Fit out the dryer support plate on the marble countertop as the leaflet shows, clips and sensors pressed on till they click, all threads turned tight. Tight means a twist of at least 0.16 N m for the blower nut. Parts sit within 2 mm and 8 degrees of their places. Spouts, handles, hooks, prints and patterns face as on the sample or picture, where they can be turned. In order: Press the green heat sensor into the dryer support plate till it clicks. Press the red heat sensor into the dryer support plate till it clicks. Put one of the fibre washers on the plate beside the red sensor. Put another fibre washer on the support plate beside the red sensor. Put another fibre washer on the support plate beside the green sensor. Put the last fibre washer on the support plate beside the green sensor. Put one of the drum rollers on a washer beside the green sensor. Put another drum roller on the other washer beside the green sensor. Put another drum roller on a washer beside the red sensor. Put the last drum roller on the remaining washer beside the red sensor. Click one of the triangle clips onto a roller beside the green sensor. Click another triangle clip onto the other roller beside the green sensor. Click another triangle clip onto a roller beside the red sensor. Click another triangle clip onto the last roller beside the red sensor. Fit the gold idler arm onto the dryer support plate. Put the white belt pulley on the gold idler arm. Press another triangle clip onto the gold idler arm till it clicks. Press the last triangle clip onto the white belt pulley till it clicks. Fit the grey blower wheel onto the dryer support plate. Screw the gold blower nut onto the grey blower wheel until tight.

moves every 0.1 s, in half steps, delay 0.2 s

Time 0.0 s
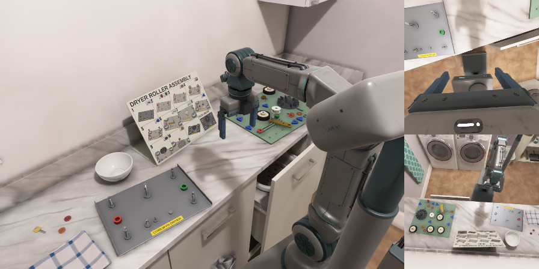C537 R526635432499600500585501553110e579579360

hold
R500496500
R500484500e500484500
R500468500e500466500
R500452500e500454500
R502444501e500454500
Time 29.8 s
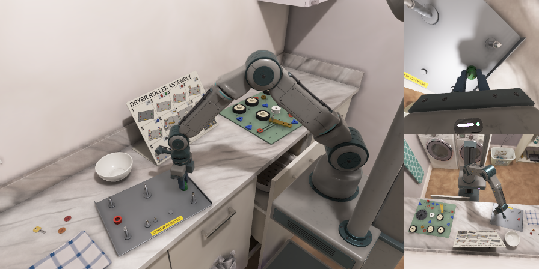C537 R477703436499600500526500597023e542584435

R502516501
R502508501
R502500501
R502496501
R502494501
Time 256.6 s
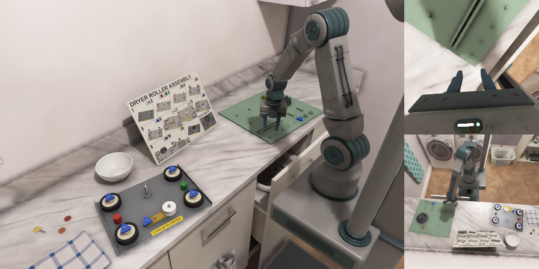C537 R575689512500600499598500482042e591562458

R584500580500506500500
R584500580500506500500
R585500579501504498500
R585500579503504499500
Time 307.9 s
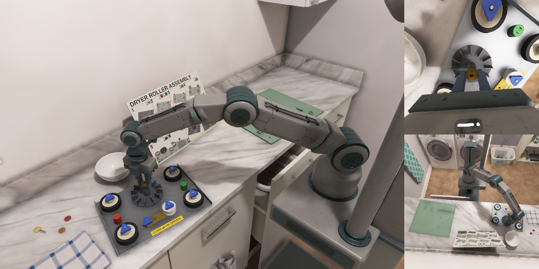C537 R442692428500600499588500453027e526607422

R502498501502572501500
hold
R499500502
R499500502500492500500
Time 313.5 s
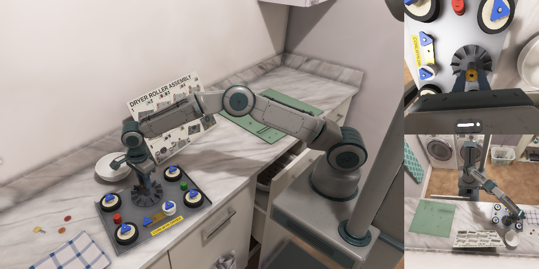C537 R442692428501600499433501574027e526610439

R500500500503618503500
R500500500502618501500
R502500501502618501500
R502500501502618501500
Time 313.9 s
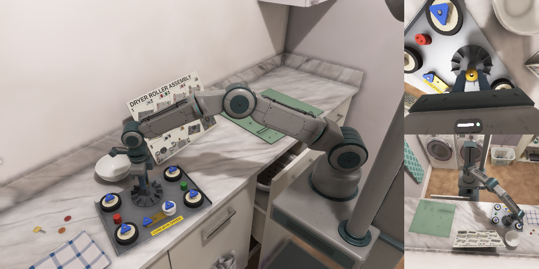C537 R442692428500600499510501600027e527608434

R502500501502618501500
R502500501502618501500
R502500501502618501500
R502500501502618501500
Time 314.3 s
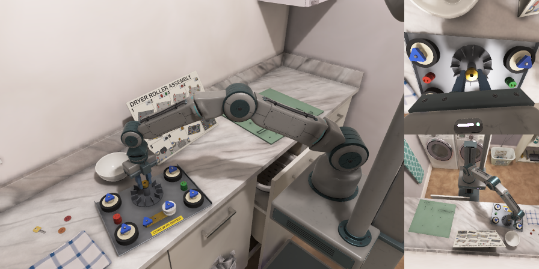C537 R442692428500600499580500560027e527607430

R502500501502618501500
R502500501502618501500
R501500503502618501500
R501500503502618501500
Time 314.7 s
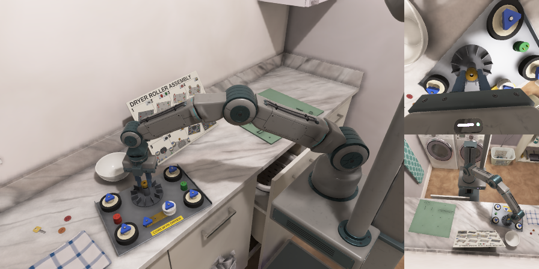C537 R442693428500600499598500482027e526606425

R501500503502618501500
R501500503502610501510
R502500501503572499500
R502498501
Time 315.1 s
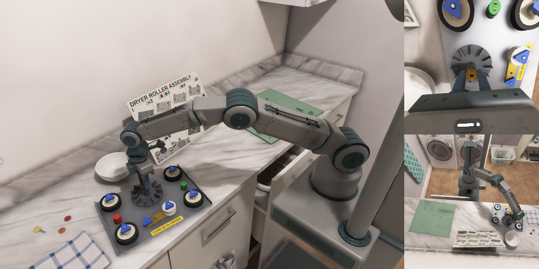C537 R442693428500600499553499415028e526607420

hold
R499498502500492500500
R500500500500454500500
R500502500500412500500
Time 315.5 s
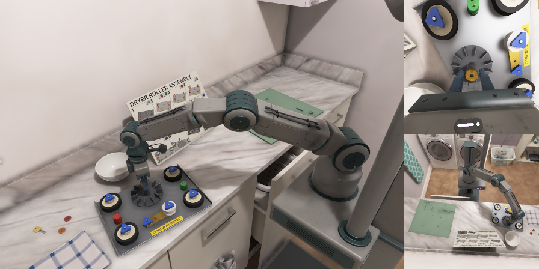C537 R442693428501600500534500406037e526608418

R502500501500388500500e502494529
R500498500500382500500
R500498500498382499500
R501500498499382497500
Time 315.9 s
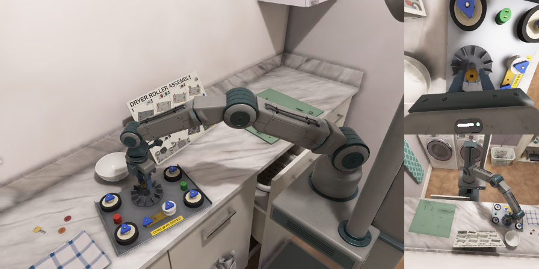C537 R442693428500600500582500442037e526607421

R500502500499382497500
R500502500500382500500
R502500501500382500500
R502498501501382498500
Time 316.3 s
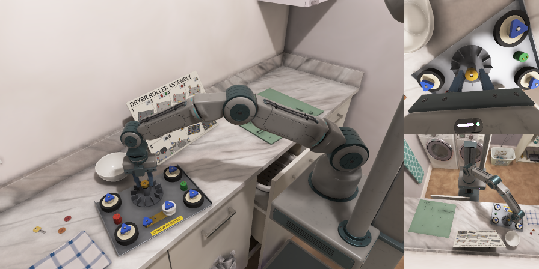C537 R442693428500600500599500511037e526607426

R500500500499382497500
R500502500499382497500
R500500500498382499500
R501498498500382500500
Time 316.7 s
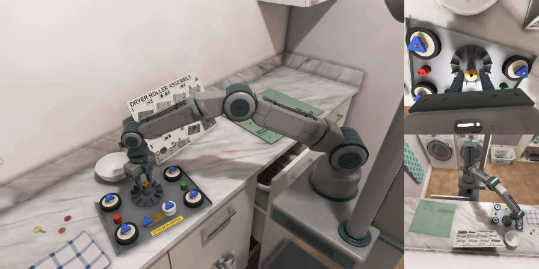C537 R442693428500600500550500586037e527607431

R500500500500384500500
R500500500501384498500
R500500500501382498500
R500500500499382497500
